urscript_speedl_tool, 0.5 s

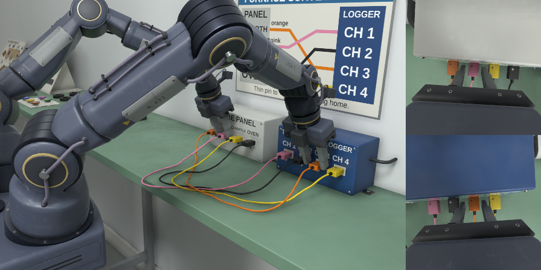R 272 338 901, 32 91 26, 64 0 -77, 38. L 62 336 1155, 31 91 26, 64 0 -77, 38. Base. Camera 406, 0 29 96, 100 0 0

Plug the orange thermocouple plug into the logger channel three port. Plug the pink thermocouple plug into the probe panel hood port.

speedl(in_tool([0.001, 0.002, -0.072, 0.00, 0.00, 0.00]), a=5) # right
rq_move(168) # right
speedl(in_tool([0.001, 0.000, -0.072, 0.00, 0.00, 0.00]), a=5) # left
rq_move(168) # left
set_base([0.000, 0.000, 0.000])
